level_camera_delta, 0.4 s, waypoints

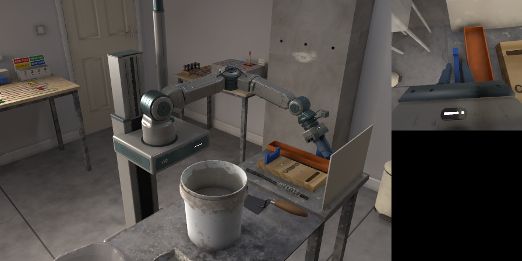R 525 673 1202, 46 74 -48, -72 0 -69, 26. Base. Camera 1567, -1 42 91, 100 2 0

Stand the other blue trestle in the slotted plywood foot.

R501502500500500500500 B500500500
